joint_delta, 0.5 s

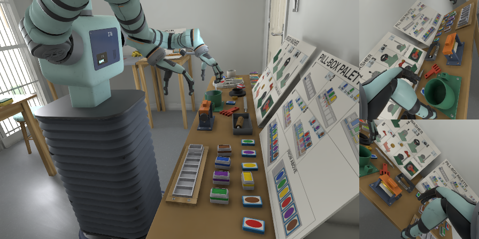R joints 120 53 -111 140 -151 83 -82, 391 -97 166, 0 -1 -100, 100 1 0, 70, tips 12 -2 105, 18 80 105, 4 81 105. L joints 42 68 -36 125 78 -77 54, 459 204 121, 0 0 -100, -87 49 0, 70, tips 12 2 104, 18 -81 106, 4 -80 105. Torso joints 238. Base. Camera 586 -771 386, -26 87 -42, 97 24 -11

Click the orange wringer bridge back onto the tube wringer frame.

done
